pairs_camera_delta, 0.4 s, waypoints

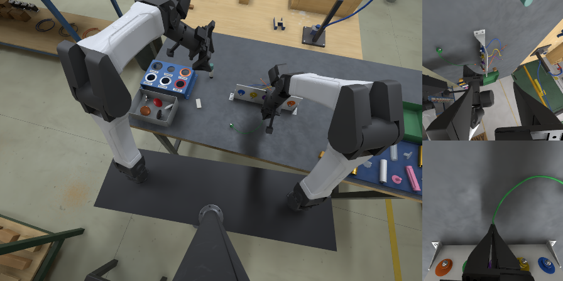R 244 -103 721, 3 15 99, -94 -33 8, 1. L -4 -305 593, 80 15 59, 12 -99 9, 75. Camera 680, 0 -36 -93

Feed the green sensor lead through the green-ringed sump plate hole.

R: position x=+31 y=+6 z=-10 rotation rx=+2.4 ry=-6.1 rz=-13.3 grip=-1 | L: position x=+0 y=+0 z=+0 rotation rx=+0.1 ry=+0.0 rz=+0.1
